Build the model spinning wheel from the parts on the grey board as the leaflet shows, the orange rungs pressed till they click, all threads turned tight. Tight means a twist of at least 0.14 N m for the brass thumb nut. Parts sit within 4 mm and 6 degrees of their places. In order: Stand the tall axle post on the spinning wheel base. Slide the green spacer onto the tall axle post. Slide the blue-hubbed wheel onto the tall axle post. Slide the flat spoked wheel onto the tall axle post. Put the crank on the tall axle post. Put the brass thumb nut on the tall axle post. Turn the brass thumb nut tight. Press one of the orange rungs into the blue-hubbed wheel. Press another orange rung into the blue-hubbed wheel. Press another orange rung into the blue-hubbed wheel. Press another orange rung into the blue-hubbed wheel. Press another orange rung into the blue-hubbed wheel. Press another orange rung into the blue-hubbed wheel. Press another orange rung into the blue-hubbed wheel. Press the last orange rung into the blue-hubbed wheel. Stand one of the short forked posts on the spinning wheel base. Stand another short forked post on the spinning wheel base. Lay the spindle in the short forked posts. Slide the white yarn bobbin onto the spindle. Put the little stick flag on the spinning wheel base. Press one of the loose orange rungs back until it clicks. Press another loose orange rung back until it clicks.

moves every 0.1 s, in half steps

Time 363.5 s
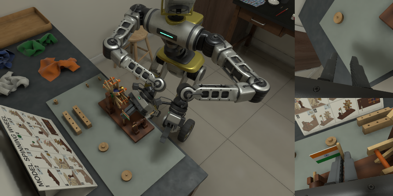C551 R477708392426551456448500586005e463666461 L521701358462576448518561577027e613664396

R500500500500500500509
hold
R500500500
R513492507
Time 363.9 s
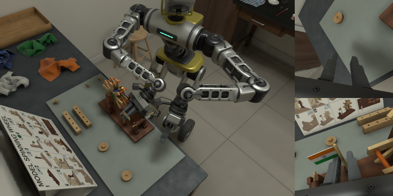C551 R477708392426551456448500586014e463666461 L521701358462576448518561577027e613664396

R532478520
R534454523496502493500
R513430516487506484500e483454506 Le499500498
R475414508480510474500e460420522
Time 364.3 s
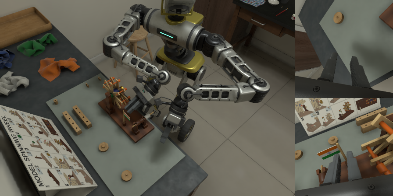C551 R482699396429553455450506586014e463661461 L521701358462576448518561577027e613664396

R443408502478514469500e439420539
R417416504476516465500
R403432511476516465500
R392456525477518462500
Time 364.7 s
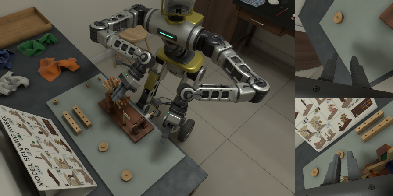C551 R466681397438562452464533588014e447650472 L521701358462576448518561577027e613664396

R387480539477520462500
R392508552479520463500
R399530562482520464500
R410550570483520466500
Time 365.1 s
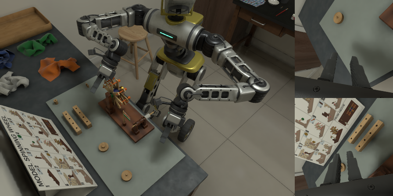C551 R443682407449570450489553584014e429657492 L521701358462576448518561577027e613664396

R420564576484520468500
R429572578486520467500
R440578577487520466500
R458564559491516473500
